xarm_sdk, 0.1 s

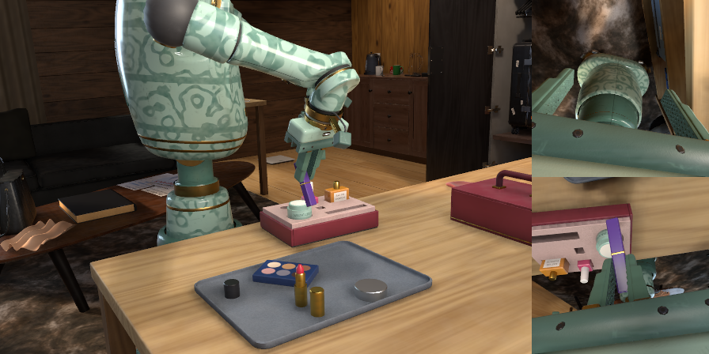R 269 -405 154, -24 36 -90, -83 -56 -1, 15. L 347 24 114, 0 0 -100, 0 -100 0, 110. Base. Camera 185 -1395 394, 1 97 -24, 100 -2 -5
right.set_servo_cartesian([269.1, -405.4, 154.5, -179.7, 25.6, -56.0])
right.set_gripper_position(115)
left.set_servo_cartesian([347.2, 23.5, 113.6, -179.9, 0.0, 0.0])
left.set_gripper_position(850)
base.move(0.0, 0.0, 0.0)

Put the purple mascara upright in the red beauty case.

right.set_servo_cartesian([281.9, -380.1, 157.8, -179.3, 32.4, -58.3])
right.set_gripper_position(1)
left.set_servo_cartesian([347.0, 23.4, 113.6, -180.0, 0.0, 0.0])
